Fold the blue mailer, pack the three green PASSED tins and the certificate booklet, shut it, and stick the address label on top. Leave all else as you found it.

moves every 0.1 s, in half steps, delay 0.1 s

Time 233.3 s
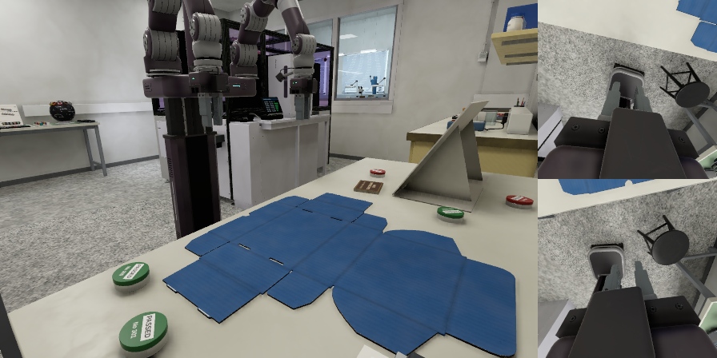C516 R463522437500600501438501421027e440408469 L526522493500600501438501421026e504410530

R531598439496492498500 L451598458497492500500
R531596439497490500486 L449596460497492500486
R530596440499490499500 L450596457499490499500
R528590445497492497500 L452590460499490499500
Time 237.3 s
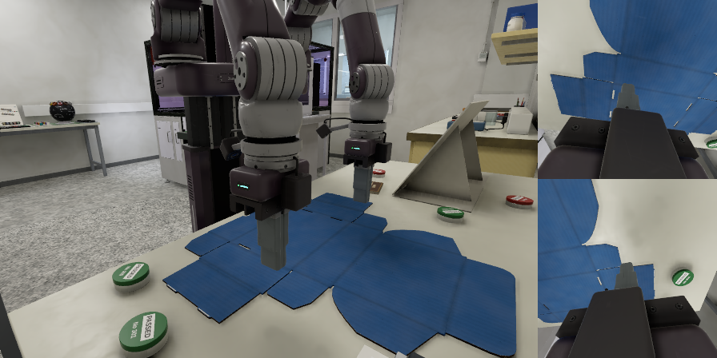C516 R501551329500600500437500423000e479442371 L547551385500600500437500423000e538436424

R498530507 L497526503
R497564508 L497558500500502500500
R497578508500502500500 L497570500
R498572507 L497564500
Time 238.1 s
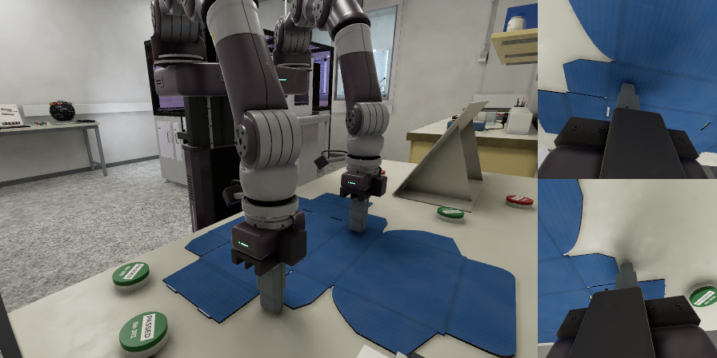C516 R500569331500600500436500423000e479458371 L547568385500600500436500423000e537451422

L501506501
hold
L500506503
hold
hold
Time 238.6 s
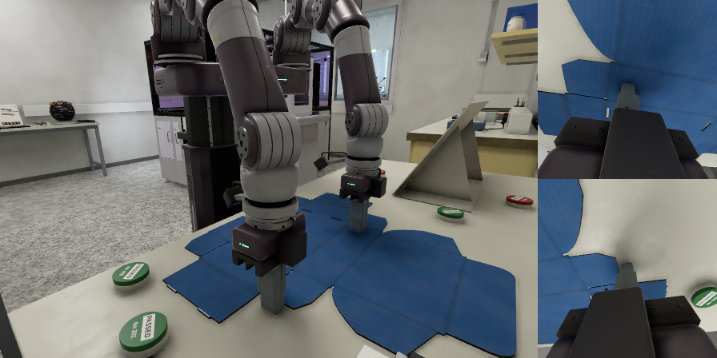C516 R500570331500600500436500423000e479459371 L547568385500600500436500423000e538453422

R504502504 L500508503
R507500507 L500510503
R508500512
R508498512
R507494507
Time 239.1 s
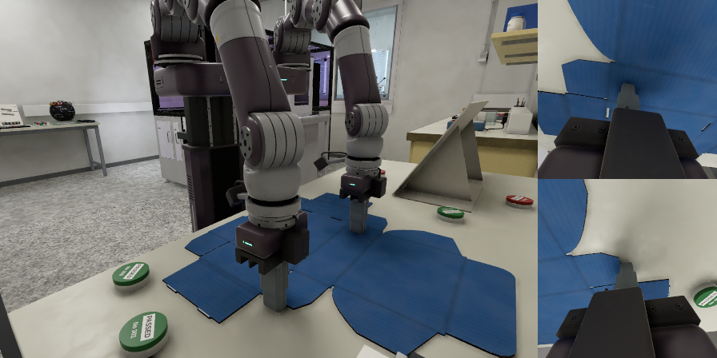C516 R501570332500600500436500423000e480459372 L546568385500600500436500423000e538453422

R505488506
R505480509
R507474510
R508470512
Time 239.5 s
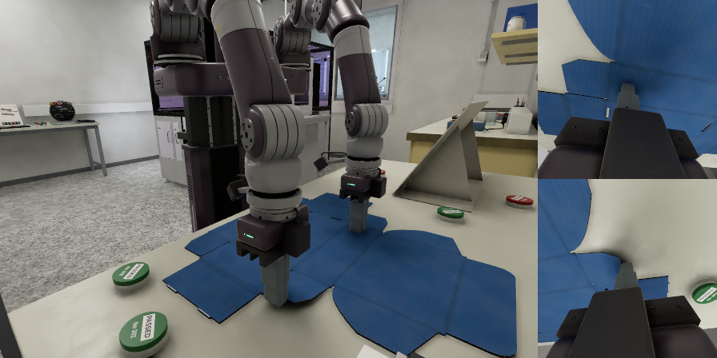C516 R502566333500600499436499423000e481454372 L547568385500600500436500423000e538453422

R509468513
R512466516
R516466521
R520470525
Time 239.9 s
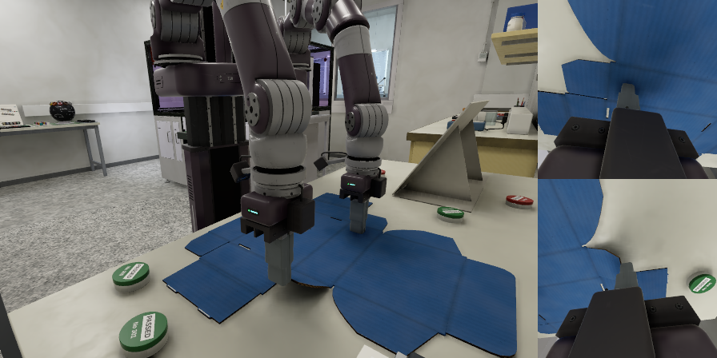C516 R503560335500600499436499423000e482449373 L547568385500600500436500423000e538453422

R521474526
R524482529
R528490534
R530496535
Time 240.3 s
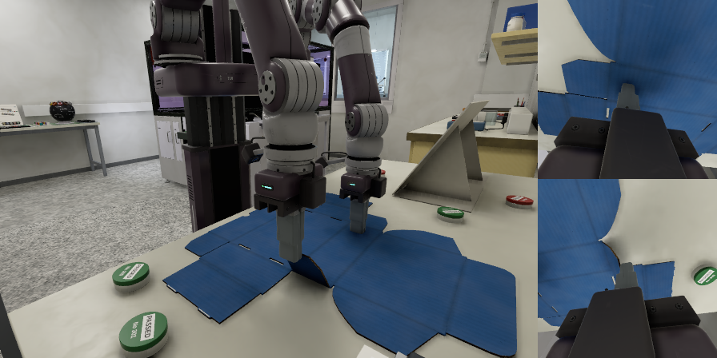C516 R508555340500600499436499423000e485442375 L547568385500600500436500423000e538453422

R531500537
R532506538
R532510538
R530518535
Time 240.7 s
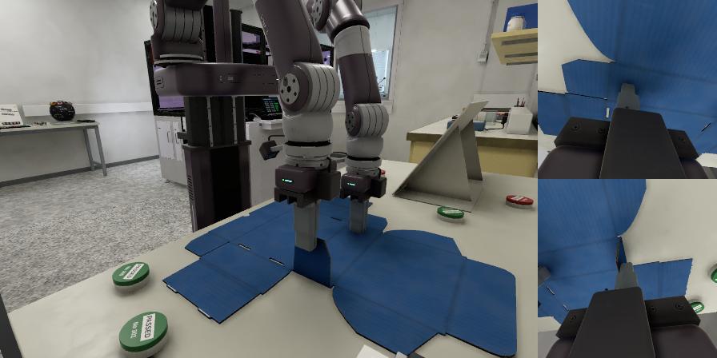C516 R514555348500600499436500423000e490440379 L547568385500600500436500423000e538453422

R527524532
R524530529
R519534523
R515532516
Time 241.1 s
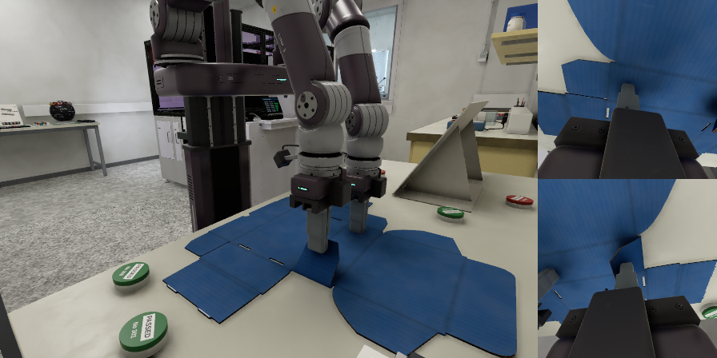C516 R520561355500600500436500423000e494444383 L547568385500600500436500423000e538453422

R509528510
R505518506
R500502503
R500470503
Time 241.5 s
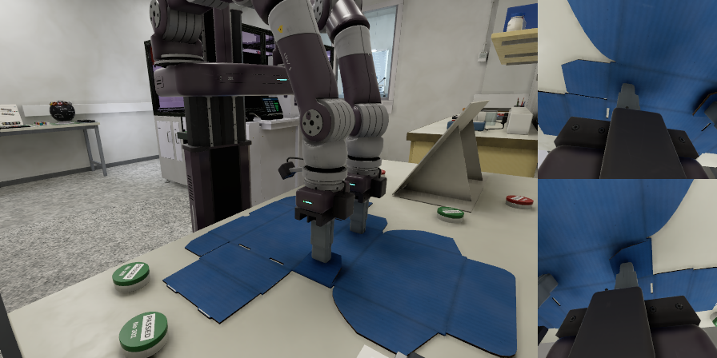C516 R521566357500600500436500423000e496450384 L547568385500600500436500423000e538453422

R501442504
R503428503
R503432503 L500506503
R501452501 L500486503
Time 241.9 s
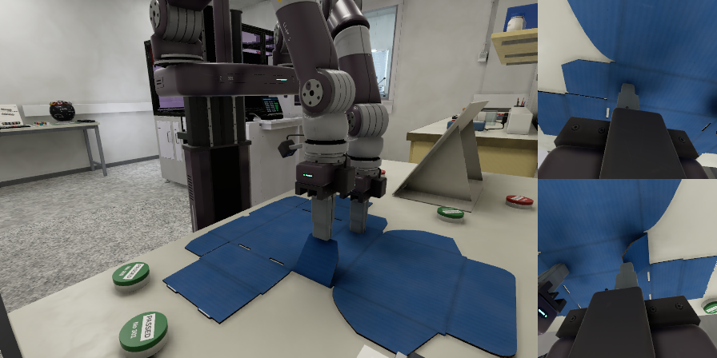C516 R522554357500600499436500423000e496440385 L547568385500600500436500423000e538453422

R500476500 L504464507
R496506498 L528458534
R490530495 L554470568
R489542494 L564478582
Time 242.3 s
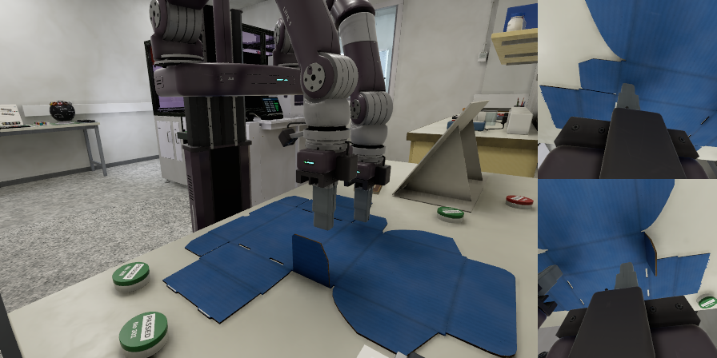C516 R522552356500600500436500423000e495435385 L551562390500600500436500423000e539446423

R492544491 L566484581
R493546493 L558506569
R493542495 L544528554
R494526497 L523524534
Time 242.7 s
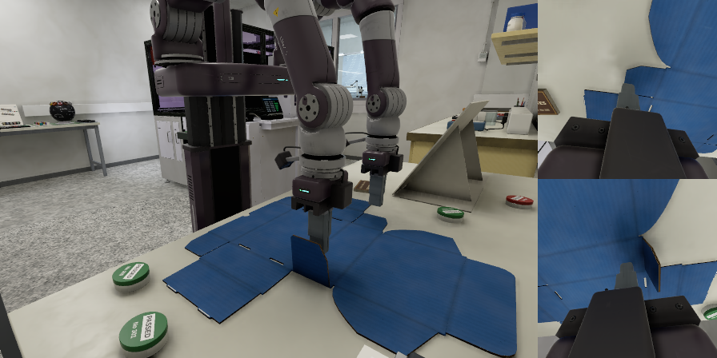C516 R520564354500600500436500423000e494447383 L565563407500600499436500423000e553441430

L506506513
hold
L499498501500500500500
hold
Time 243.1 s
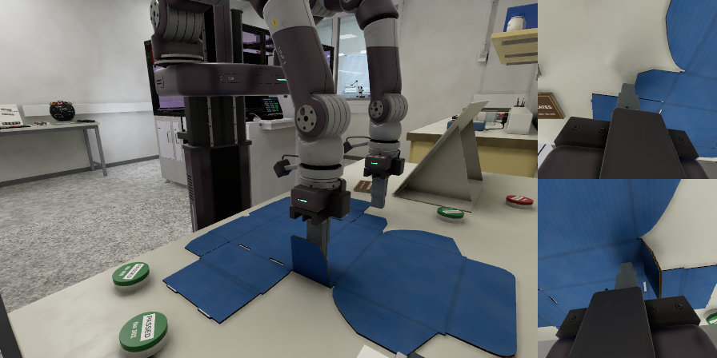C516 R519565354500600500436500423000e494448382 L566564408500600500436500423000e554441431

hold
hold
hold
hold
R500496503
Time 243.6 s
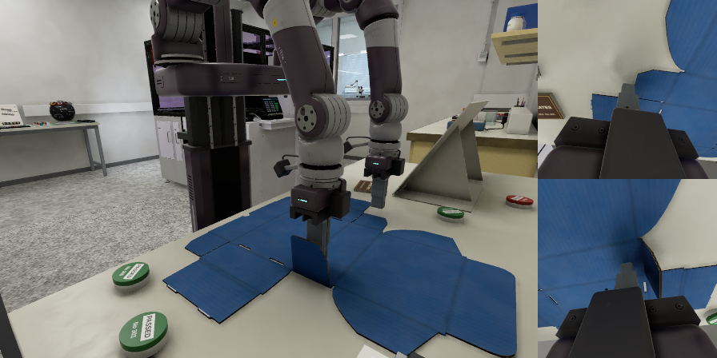C516 R519565354500600500436500423000e494448382 L566564408500600500436500423000e554441431

L500498503
hold
hold
L499498501
R497504500 L499504501
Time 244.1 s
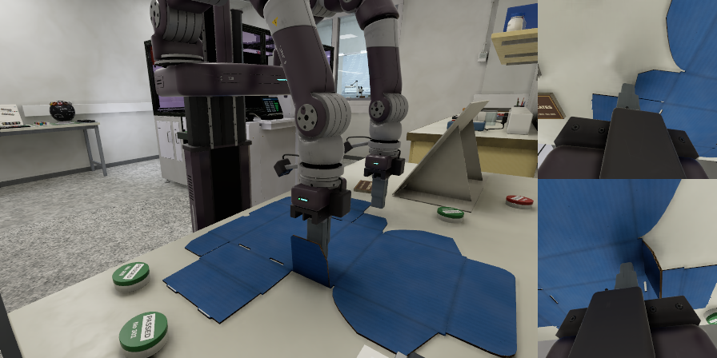C516 R520564354500600500436500423000e494448383 L566564408500600500436500423000e554441431

R497516500 L499516501
R499522499 L499522499
R500518500 L497518497
R499512501 L496512498
